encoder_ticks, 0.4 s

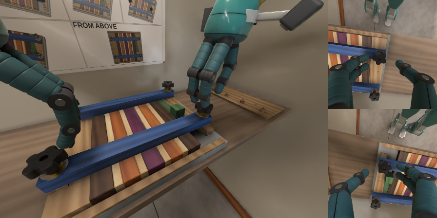R joints 63 65 -43 130 -93 100 144, 347 -200 117, 1 4 -100, -35 94 3, 60, tips 0 -39 145, 12 39 146, -12 38 147. L joints 111 53 -95 129 -83 68 -163, 317 81 115, 0 -1 -100, -19 98 -1, 60, tips 0 39 146, 12 -38 146, -12 -38 147. Torso joints 477. Base. Head -22 33. Camera 191 -33 211, 78 -31 -55, -37 -93 0
2761,2789,1562,3527,995,3188,3688,60,0,-39,145,12,39,146,-12,38,147,3315,2653,966,3517,1105,2821,190,60,0,39,146,12,-38,146,-12,-38,147,477,0,0,2048,1799,2426

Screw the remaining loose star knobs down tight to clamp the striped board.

2747,2869,1607,3530,1056,3194,3132,61,0,-40,145,12,38,146,-12,38,147,3364,2731,941,3575,1139,2814,626,60,0,39,146,12,-38,146,-12,-38,147,477,0,0,2048,1799,2426
